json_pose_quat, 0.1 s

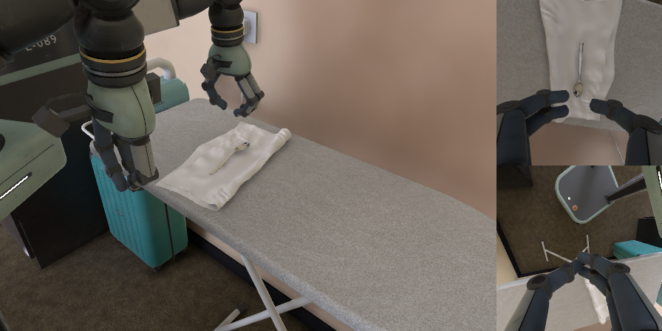R 382 133 1063, -13 11 -99, -84 52 17, 0, tips 0 -4 144, 12 5 146, -12 4 146. L 415 485 997, 1 8 -100, -94 33 2, 26, tips 0 22 130, 12 -21 130, -12 -21 131. Camera 610 -202 1338, -19 81 -56, 97 23 0
{"right": {"position": [0.382, 0.133, 1.063], "rotation": [0.030, 0.483, -0.871, -0.081], "gripper": 0.000, "thumb": [0.000, -0.004, 0.144], "index": [0.012, 0.005, 0.146], "middle": [-0.012, 0.004, 0.146]}, "left": {"position": [0.415, 0.485, 0.997], "rotation": [0.028, -0.579, 0.814, 0.030], "gripper": 0.026, "thumb": [0.000, 0.022, 0.130], "index": [0.012, -0.021, 0.130], "middle": [-0.012, -0.021, 0.131]}}

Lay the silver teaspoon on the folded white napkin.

{"done": true}
